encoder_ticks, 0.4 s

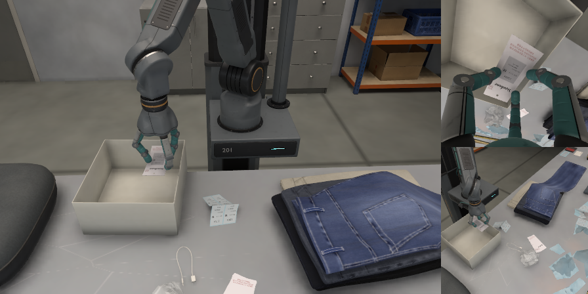R joints 35 18 114 -14 56 -135, 400 -235 151, 0 0 -100, 8 100 0, 49, tips 0 -35 147, 26 17 145, -27 18 146. Torso joints 439. Camera 1075 -115 664, -81 4 -58, 5 100 0
2444,2253,3349,1885,2680,510,49,0,-35,147,26,17,145,-27,18,146,439

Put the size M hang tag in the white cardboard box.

2481,2375,3400,1939,2472,515,34,0,-28,145,25,14,145,-24,14,144,439
